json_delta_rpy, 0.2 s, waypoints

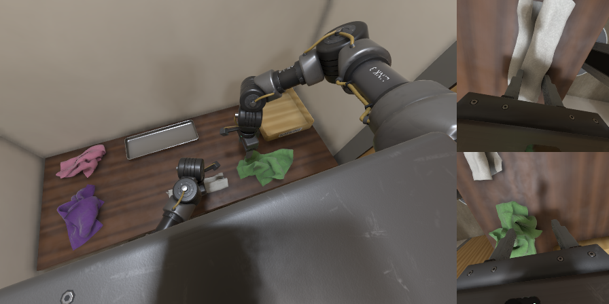R 456 -217 101, 0 0 -100, 100 -1 0, 70. L 378 5 25, 0 0 -100, -100 1 0, 37. Base. Camera 110 -21 820, 43 -16 -89, -34 -94 0

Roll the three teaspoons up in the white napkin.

{"right": {"position": {"x": 0.0, "y": -0.2, "z": -0.3}}, "left": {"position": {"x": 2.3, "y": 0.2, "z": -0.1}, "grip": 0.29}}
